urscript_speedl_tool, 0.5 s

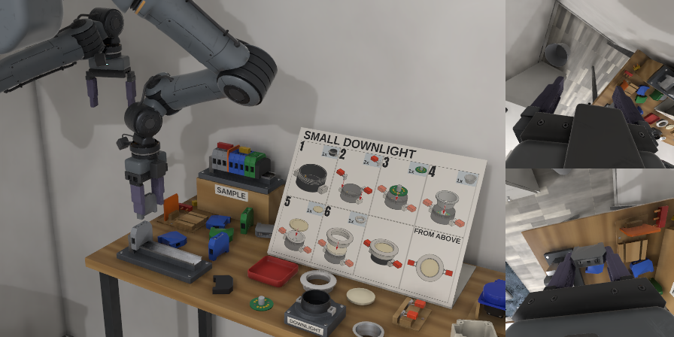R -247 621 1384, 0 100 0, 54 0 84, 55. L -367 439 1623, 0 100 0, 98 0 -20, 94. Base. Camera 707, 0 36 93, 100 0 0

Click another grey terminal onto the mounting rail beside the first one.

speedl(in_tool([-0.144, -0.131, -0.064, 0.01, 0.00, -0.02]), a=5) # right
rq_move(132) # right
speedl(in_tool([0.000, 0.000, 0.000, 0.00, 0.00, 0.00]), a=5) # left
rq_move(0) # left
set_base([0.000, 0.000, 0.000])
